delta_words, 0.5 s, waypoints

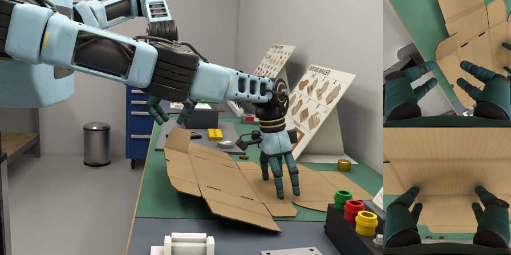R 227 337 931, 22 98 2, -11 0 99, 102, tips 18 -59 131, 19 59 131, -19 59 131, -19 -59 131. L -39 222 1039, 14 99 -1, 93 -14 -33, 40, tips 19 30 122, 19 -26 122, -19 -26 122, -19 26 122. Base. Camera 357, 1 22 98, 100 -4 0

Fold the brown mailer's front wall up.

R right 1 down 8 tipaway 0 close 16t501511502i500488503m500500500r500500500 L left 6 down 13 near 23 tipnear 2 ccw 23 tipright 3 close 7t500499494i500501494m500501494r500499494 B500500500
